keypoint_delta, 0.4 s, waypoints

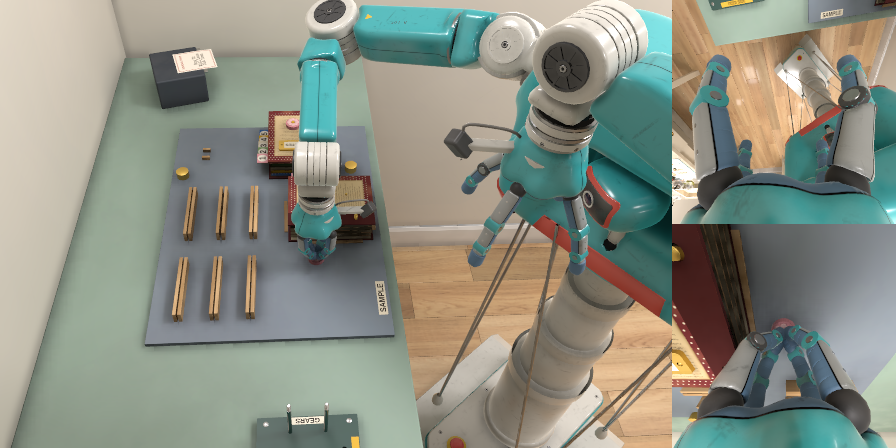R -8 850 679, 0 100 0, -66 0 -76, 0, tips 0 -6 124, 7 0 125, 0 6 125, -8 0 124. L 217 486 433, 0 100 0, -65 0 76, 126, tips 0 73 123, 73 0 123, 0 -73 123, -73 0 123. Base. Camera 883, 2 75 66, 100 -3 0

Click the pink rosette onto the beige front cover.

R495504495502501501501501501t500505497i491500496m500492495r507500497 L498500500501501499501501499
